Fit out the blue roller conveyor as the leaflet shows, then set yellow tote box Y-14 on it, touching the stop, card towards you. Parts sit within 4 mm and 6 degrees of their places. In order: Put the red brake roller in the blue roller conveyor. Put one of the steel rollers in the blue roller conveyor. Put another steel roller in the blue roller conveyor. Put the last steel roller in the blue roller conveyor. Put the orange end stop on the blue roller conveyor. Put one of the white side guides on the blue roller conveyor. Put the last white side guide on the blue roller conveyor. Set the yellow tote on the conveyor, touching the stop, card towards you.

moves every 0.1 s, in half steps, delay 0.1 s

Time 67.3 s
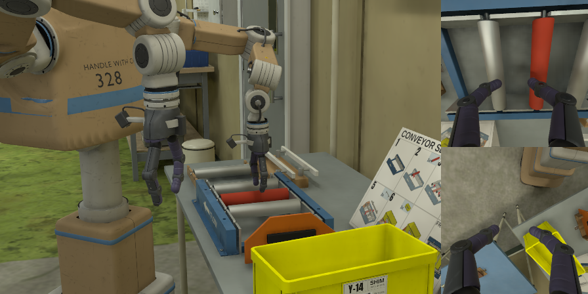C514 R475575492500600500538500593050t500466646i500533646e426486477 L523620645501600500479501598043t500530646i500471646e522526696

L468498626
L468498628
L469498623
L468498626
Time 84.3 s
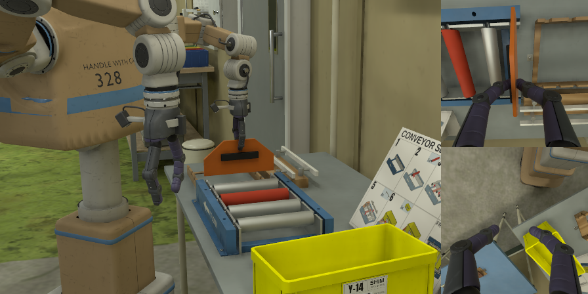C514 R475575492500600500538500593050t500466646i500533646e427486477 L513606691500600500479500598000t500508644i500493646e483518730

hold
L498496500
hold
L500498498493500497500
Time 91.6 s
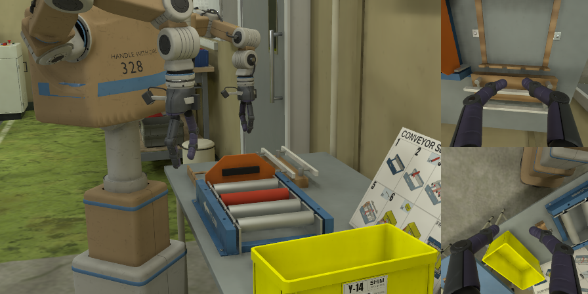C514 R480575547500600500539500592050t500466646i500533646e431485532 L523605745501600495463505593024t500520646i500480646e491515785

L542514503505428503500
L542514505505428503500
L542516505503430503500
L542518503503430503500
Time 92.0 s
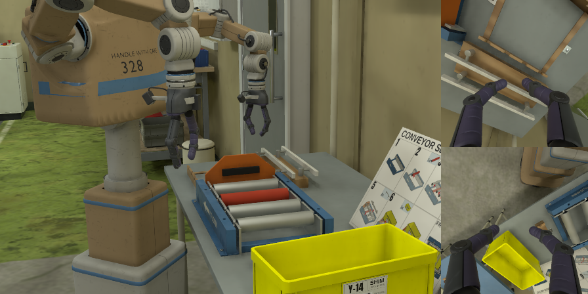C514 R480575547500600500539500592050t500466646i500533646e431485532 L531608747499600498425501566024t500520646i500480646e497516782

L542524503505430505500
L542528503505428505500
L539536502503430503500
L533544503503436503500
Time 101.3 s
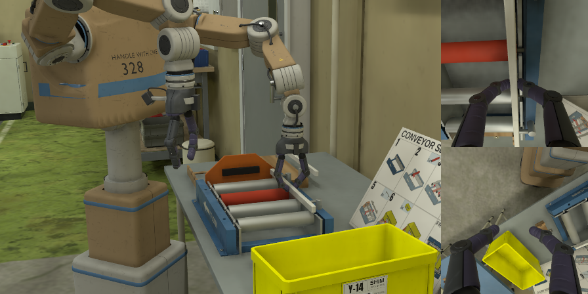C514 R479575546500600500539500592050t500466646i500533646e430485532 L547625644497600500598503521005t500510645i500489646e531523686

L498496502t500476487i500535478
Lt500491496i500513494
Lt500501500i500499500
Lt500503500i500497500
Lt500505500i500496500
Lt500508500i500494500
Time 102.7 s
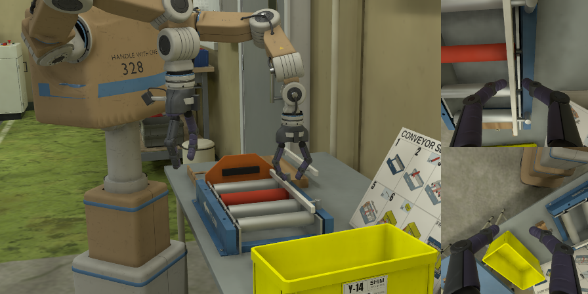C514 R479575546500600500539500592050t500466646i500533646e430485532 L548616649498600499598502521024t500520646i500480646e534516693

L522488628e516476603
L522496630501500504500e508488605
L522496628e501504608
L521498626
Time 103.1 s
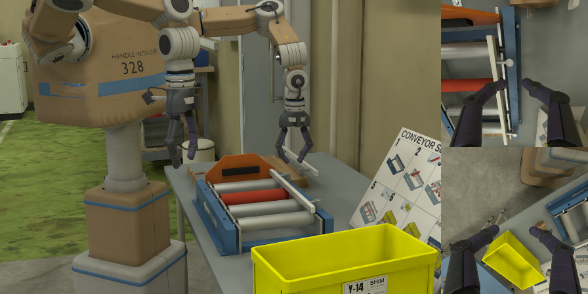C514 R480575547500600500539500592050t500466646i500533646e430485532 L553612675497600499598503521024t500520646i500480646e538510717

L522498628e485510601
L521498626
L519498625500500502500
L521498626e471512574
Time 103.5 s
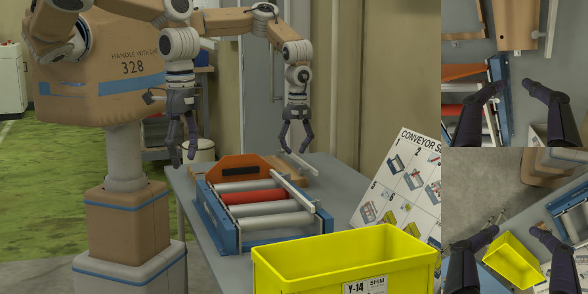C514 R480575547500600500539500592050t500466646i500533646e430485532 L558612702496600499598504521024t500520646i500480646e534512740

L523498624
L521502626
L521506626
L519520617500500500500
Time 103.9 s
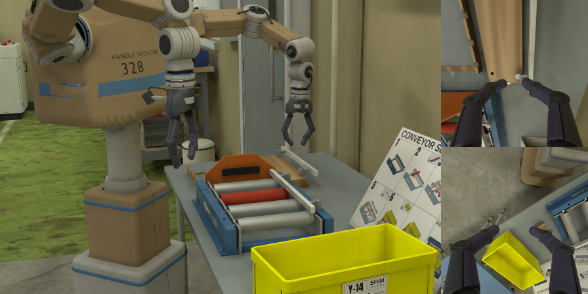C514 R480575547500600500539500592050t500466646i500533646e430485532 L564613733495600498598505521024t500520646i500480646e526514757

L517534605e495534507
L512546573502500500500e504542491
L504550538
L500530510
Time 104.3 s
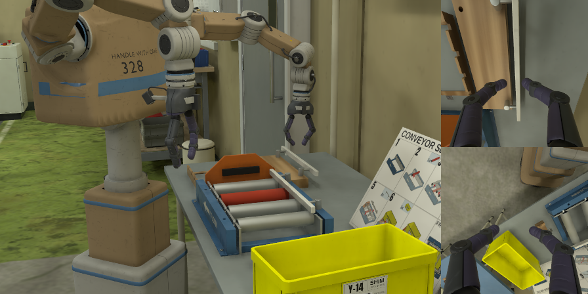C514 R480575547500600500539500592050t500466646i500533646e431485532 L567620751494600498598506521024t500520646i500480646e525520758

hold
hold
hold
hold
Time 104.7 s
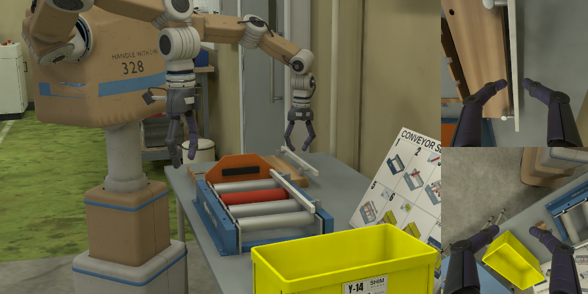C514 R480575547500600500539500592050t500466646i500533646e430485532 L567625753494600499598506521024t500520646i500480646e526522756

hold
L497496497
L497496495
hold
hold
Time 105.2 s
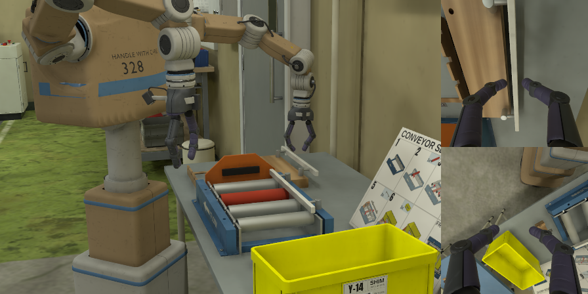C514 R480575547500600500539500592050t500466646i500533646e431485532 L567625752495600499598506521024t500520646i500480646e526522756

L496496499
hold
L496504499
L494522499
L494538499500500502500
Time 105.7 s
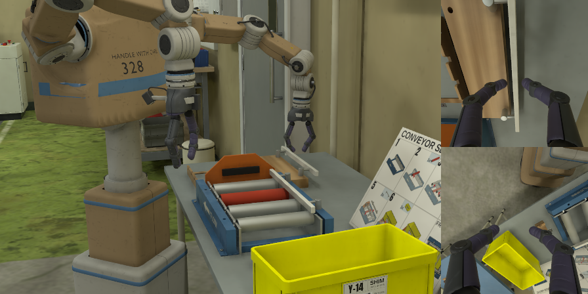C514 R480575547500600500539500592050t500466646i500533646e431485532 L567626752495600499598506521024t500520646i500480646e526523756

L496542499
L498534498
L498516498
hold
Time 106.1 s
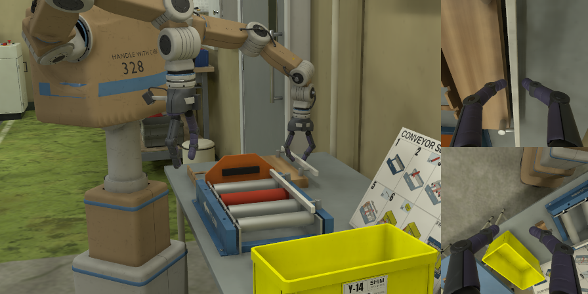C514 R480575547500600500539500592050t500466646i500533646e431485532 L567634752493600499598507521024t500520646i500480646e527529752

L496496501
hold
hold
Lt500498500i500503500
Lt500496500i500504500
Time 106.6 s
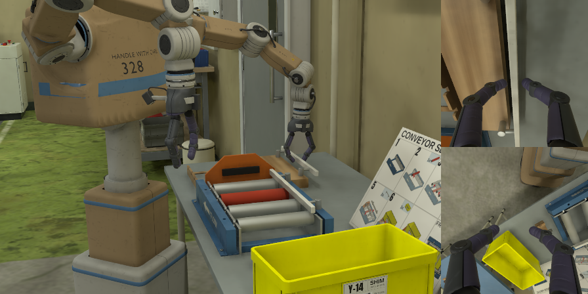C514 R480575547500600500539500592050t500466646i500533646e431485532 L567635752493600499598507521024t500520646i500480646e527529752

hold
Lt500496500i500504500
Lt500496500i500504500
Li500504500
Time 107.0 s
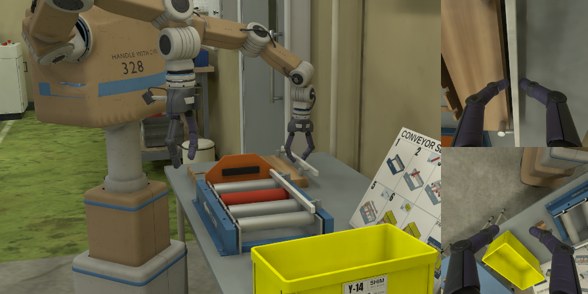C514 R480575547500600500539500592050t500466646i500533646e431485532 L567635752494600499598507521015t500516646i500484646e527529752

Lt500496500i500504500
Lt500501500i500504500
Li500501500
Lt500490496i500514494
Lt500477489i500531482
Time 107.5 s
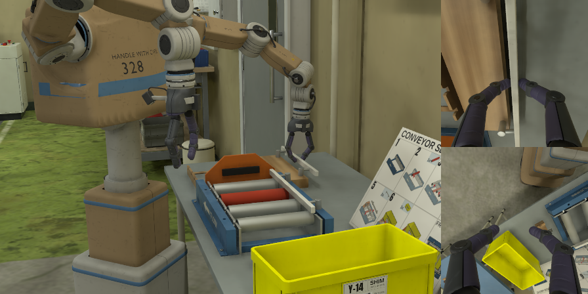C514 R480575547500600500539500592050t500466646i500533646e431485532 L567635752493600499598507521011t500515646i500487647e527529752

Lt500468480i500543467
hold
Lt500470481i500543468
L496492499
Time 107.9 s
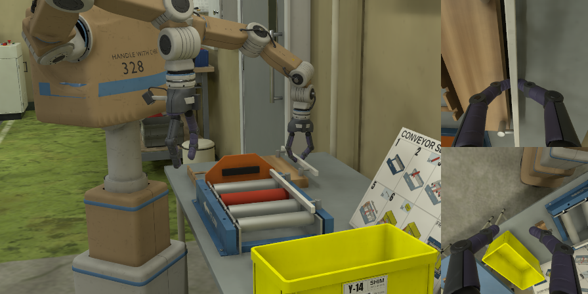C514 R480575547500600500539500592050t500466646i500533646e431485532 L567635752493600499598507521005t500511644i500489645e527529752

L498472498
L500448498
L493426485
L481412467
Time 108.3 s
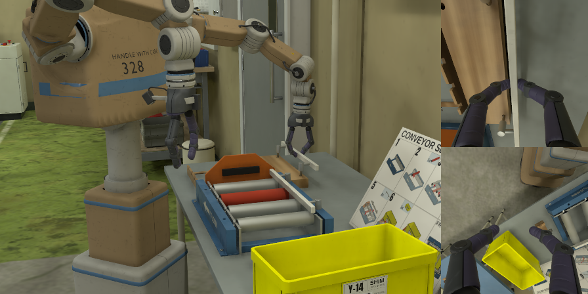C514 R480575547500600500539500592050t500466646i500533646e430485532 L567626751494600499598506521005t500511644i500489645e526523756

L465406444
L453402426
L447406415
L443414408
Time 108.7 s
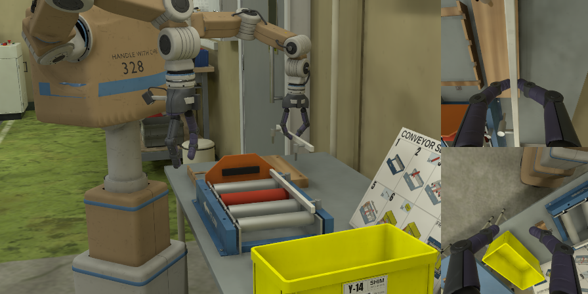C514 R480575547500600500539500592050t500466646i500533646e430485532 L560609739495600499598505521005t500511644i500489645e522516762

L442428402e511464485
L438440395498500500500e520454469
L434456392e529464455
L430472386500500500500e539470436
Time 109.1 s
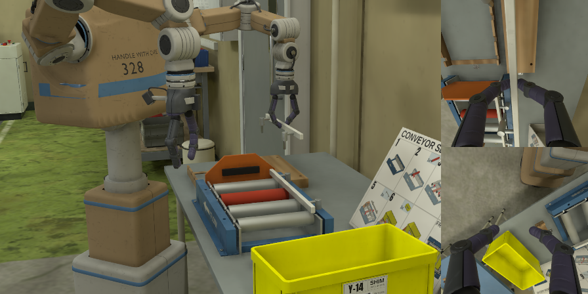C514 R480575547500600500539500592050t500466646i500533646e431486533 L548595718496600499598504521005t500510644i500489645e522509761

L430486386e543464417
L432492384500500500500e544468402
L429496382e542478391
L429496382500500500500
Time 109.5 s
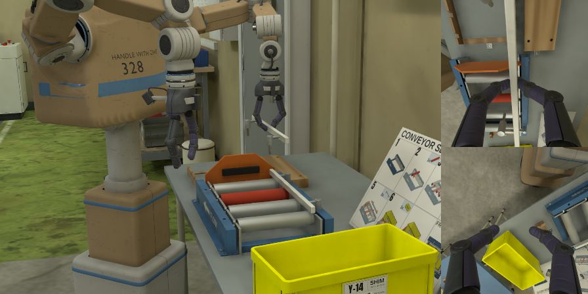C514 R480575547500600500539500592050t500466646i500533646e431485533 L535593694497600500598503521005t500510644i500489645e531502745

L428496383
L429496382498500500500
L430500384498500498500
L431504388500500498500
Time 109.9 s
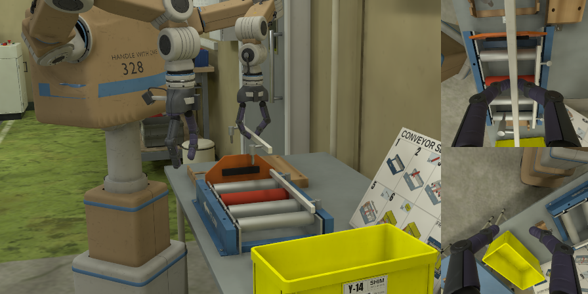C514 R480575547500600500539500592050t500466646i500533646e430485533 L519593665499600500598501521005t500510644i500489646e536500710

L433516388e472512361
L436532393
L443556406498500498500
L453578424
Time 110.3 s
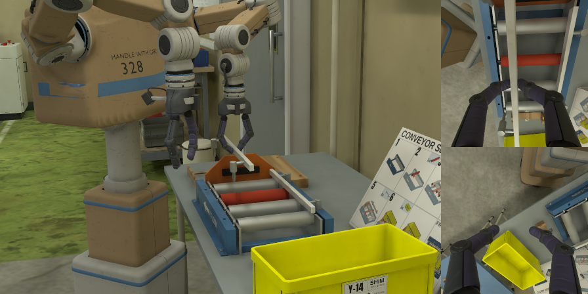C514 R479575546500600500539500592050t500466646i500533646e431485532 L506600642499600501598501521005t500510644i500489646e529506683

L470580447
L483568471
L494542491
hold
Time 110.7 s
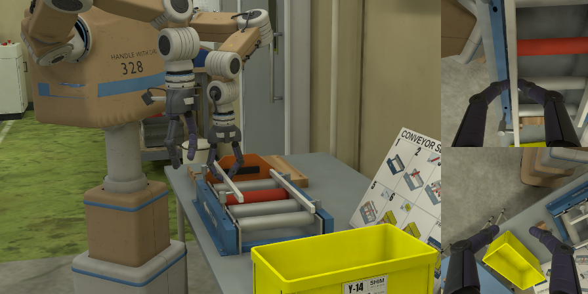C514 R479575546500600500539500592050t500466646i500533646e431485533 L501615634499600501598500521005t500510644i500489646e524517673

L501500504
hold
hold
L503500505498500502500
L506504507497500507500
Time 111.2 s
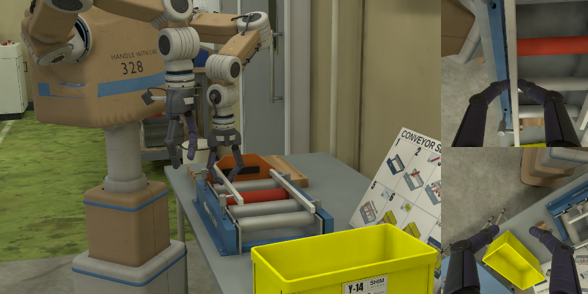C514 R479575546500600500539500592050t500466646i500533646e431485532 L501616634500600500598500521005t500510644i500489646e524518673

L506506507499500506500
L501506504
L498506502
L498508502
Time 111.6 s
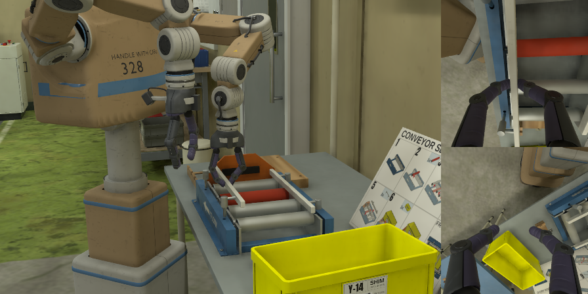C514 R480575546500600500539500592050t500466646i500533646e430485532 L502618634496600500598504521005t500510644i500489646e525520675

L499510504
L499510504
L498506502
hold
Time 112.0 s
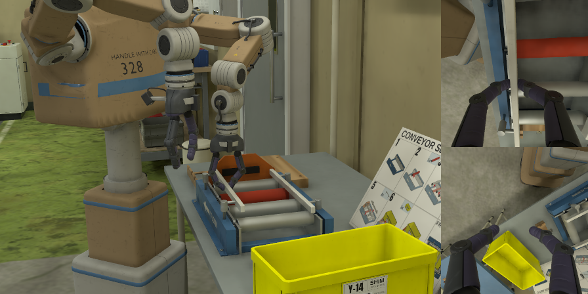C514 R479575546500600500539500592050t500466646i500533646e431485532 L502620635496600500598504521005t500510644i500489645e525521675

hold
hold
hold
L501498504
L502498508
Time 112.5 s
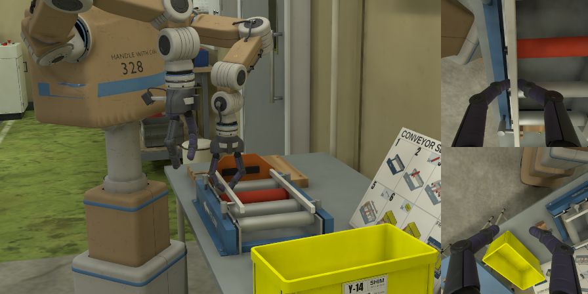C514 R479575546500600500539500592050t500466646i500533646e431485532 L502621634496600500598504521005t500510644i500489646e525522675

hold
hold
L499506504
L499516506
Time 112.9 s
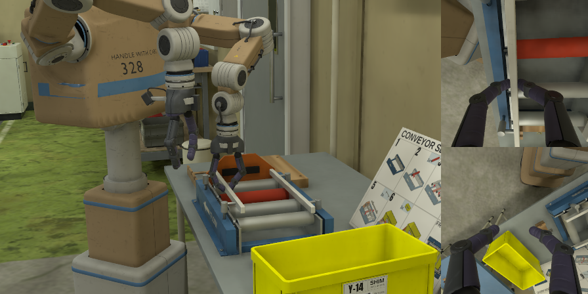C514 R479575546500600500539500592050t500466646i500533646e431485532 L502621635496600500598504521005t500510644i500489645e525522675

L499520504
L501518504
L501510504
hold
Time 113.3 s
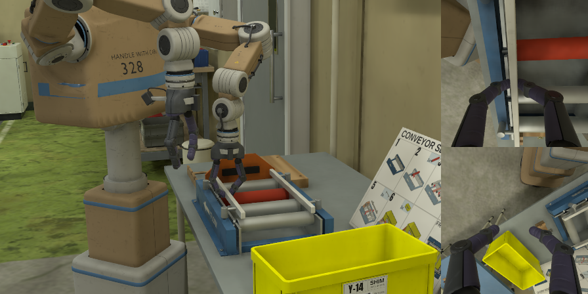C514 R479575546500600500539500592050t500466646i500533646e431485533 L502626635496600500598504521005t500510644i500489645e525525675

hold
L499498504t500477488i500535478
Lt500492497i500513495
Lt500501500i500499500
Lt500503500i500497500
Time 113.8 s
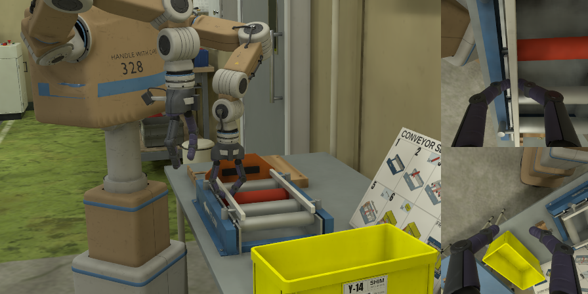C514 R479575546500600500539500592050t500466646i500533646e431485533 L502626635496600500598504521007t500512645i500488646e525525675

Lt500505500i500496500
Lt500507500i500493500
Li500493500
L498498502t500504501i500496501
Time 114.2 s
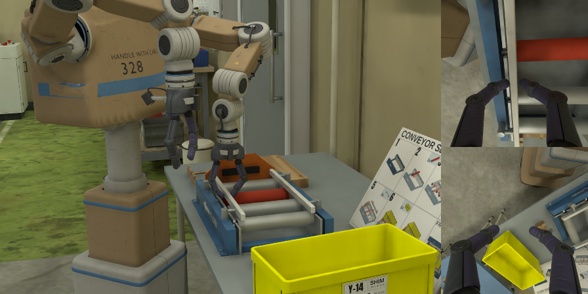C514 R479575546500600500539500592050t500466646i500533646e431485533 L502626635496600500598504521019t500518645i500483646e525525675

L498494502
L498474502
L498448502
L499426504
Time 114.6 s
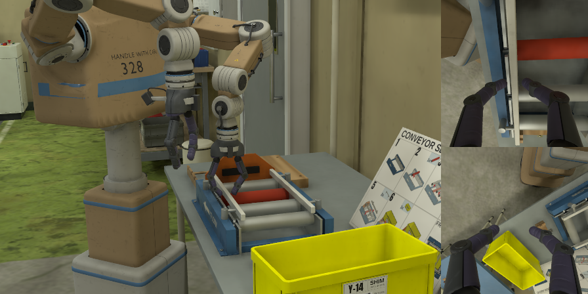C514 R479575546500600500539500592050t500466646i500533646e431485532 L502622635496600499598504521024t500521646i500480647e525524675

L498412502
L498422502
L498442502
L499468504
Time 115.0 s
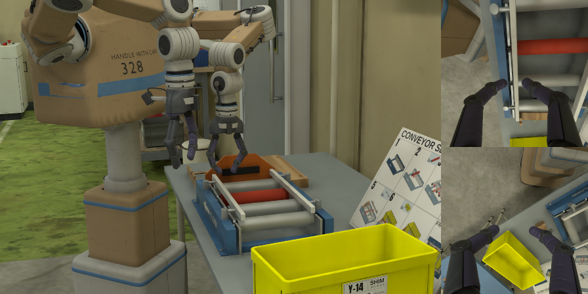C514 R479575546500600500539500592050t500466646i500533646e431485532 L502606635497600499598503521024t500521646i500480647e527513677

L499488504
hold
hold
hold
B500501506
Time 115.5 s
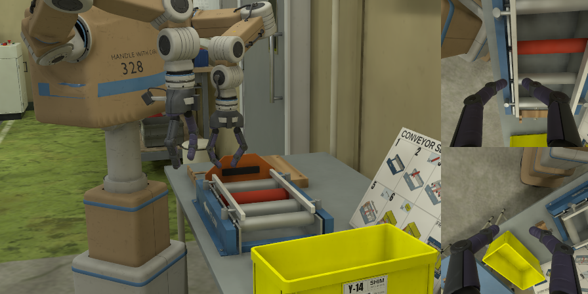C514 R479575546500600500539500592050t500466646i500533646e431485532 L502604635496600500598504521024t500521646i500480647e527511678

B500503517
L501498504 B501505528
B501507539
B501509551
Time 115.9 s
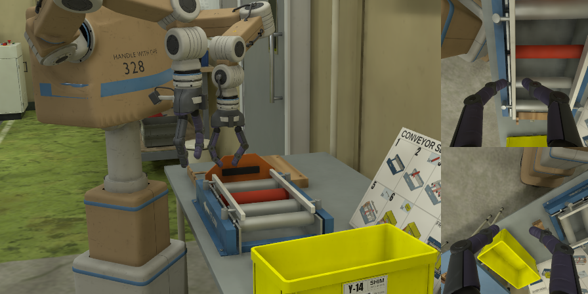C514 R487575551500600500533500594050t500466646i500533646e442485535 L504604641496600499596504527024t500521646i500480647e526511687

B501511560
B501512566
B500513573
B500513576
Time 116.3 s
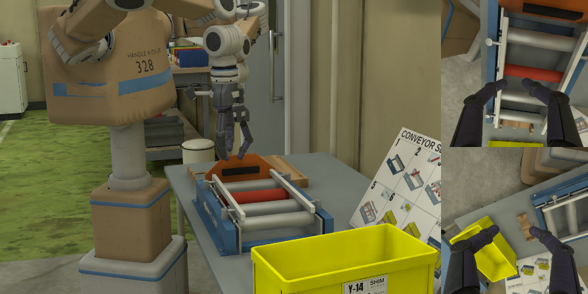C514 R505575565500600500518500598050t500466646i500533646e460485541 L508604657496600499591504542024t500521646i500480647e523511704

B501513578
B501514580
B501514575
B501513572
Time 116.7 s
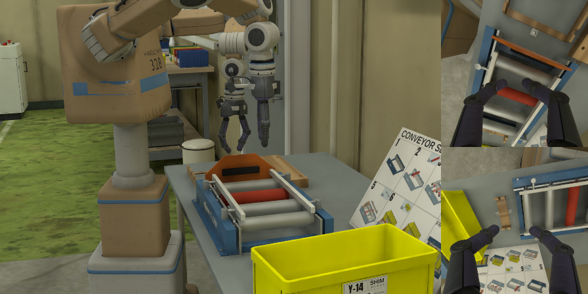C514 R527575590500600500494500600050t500466646i500533646e489485556 L508604680497600498579504561024t500521646i500480647e512511729

B501512567
B500510559
B500509550
B501507540
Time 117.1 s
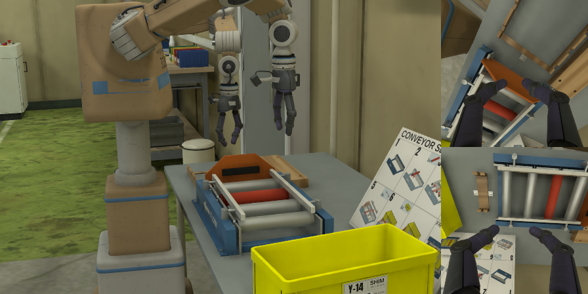C514 R540575616500600500475500597050t500466646i500533646e510485575 L504604700497600497565504576024t500521646i500480647e498511749

B501505529
B500503517
hold
hold
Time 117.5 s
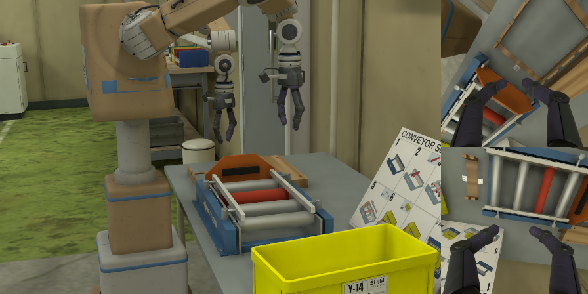C514 R545575629500600500466500594050t500466646i500533646e518485585 L501604709498600497558504582024t500521646i500480647e491511757

hold
hold
hold
hold
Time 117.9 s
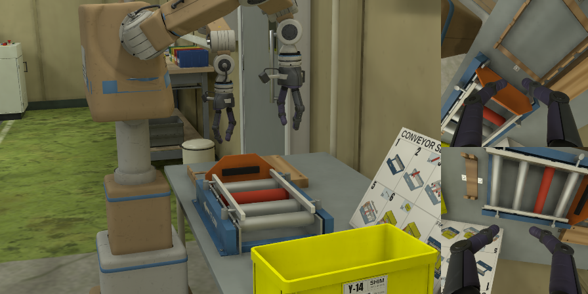C514 R545575628500600500466500594050t500466646i500533646e518485585 L501604709498600497558504582024t500521646i500480647e491511757

R498506472498500498500t500509500i500491500 L494490530
R501516438495500497500t500512500i500488500 L492482557
R503524409493500497500t500512500i500488500 L490478578502500498500
R503530393491500496500t500508498i500488497 L488476586
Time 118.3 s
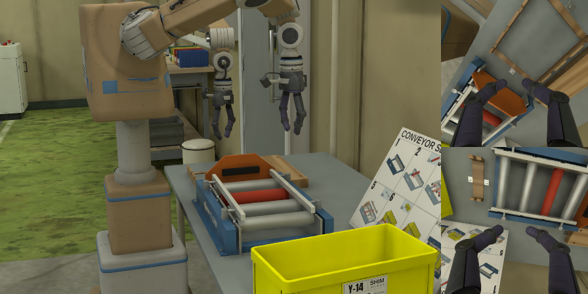C514 R546578619501600498466502594033t500475646i500525646e517487581 L500601717498600497558503582024t500521646i500480647e489509763

R504534385489500496500t500502500i500497500e478522445 L487474591
R505534380489500496500t500510497i500485495e477524452 L487474593502500500500
R507534380489500496500t500498501i500502501e474532448 L490476594
R507534380489502494500t500508498i500488496e472542447 L489476592502500500500
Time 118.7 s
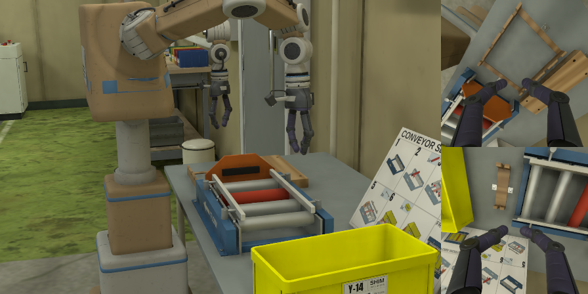C514 R547586594503600492466509594013t500484644i500513644e512492567 L498596736499600498558502582024t500521646i500480647e481505780

R506534376487502495500t500495502i500508503e471546451 L488474595e446476563
R504536378487500495500e472548455 L489474590502500500500e445464551
R505538380487500495500e473550461 L490478578e453468537
R508540384489500494500i500504501e475550469 L493484561502500500500
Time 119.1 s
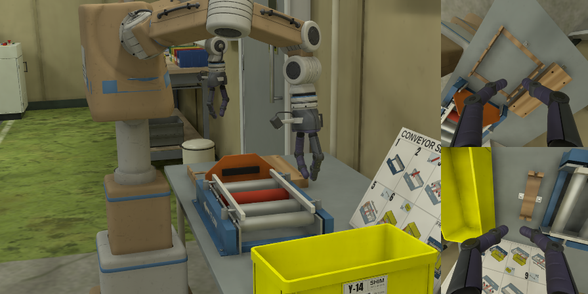C514 R549594568505599484467517593021t500481646i500518646e505502556 L496591755500600499558501582024t500521646i500480647e469499794

R508546384487500495500e478546476 L494490538
R506548394487500495500e486542485
R504544415489500494500e494536491
R503534440490500494500e499524496
